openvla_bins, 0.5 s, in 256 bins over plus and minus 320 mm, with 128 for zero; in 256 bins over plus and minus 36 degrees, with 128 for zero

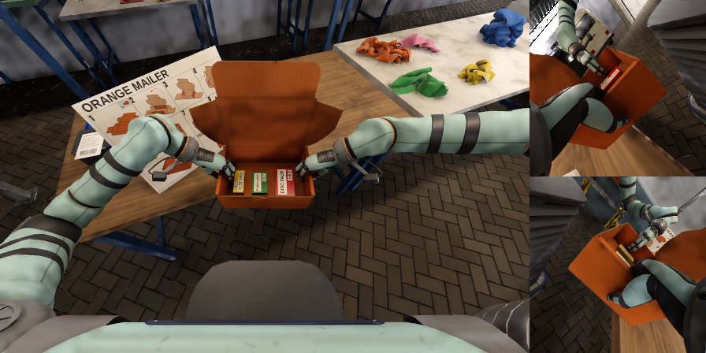R 121 6 510, -14 51 85, -99 -8 -11, 3, tips 13 33 104, 18 48 105, 3 49 105. L -118 4 511, 14 51 85, -99 6 12, 3, tips 13 -33 104, 17 -48 105, 5 -49 104. Base. Head 0 50. Camera 1335, 0 -52 -86

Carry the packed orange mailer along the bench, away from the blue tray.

128 128 128 128 128 128 0 128 128 128 128 128 128 128 128 128 128 128 128 128 128 128 0 128 128 128 128 128 128 128 128 128 150 100 147 128 128
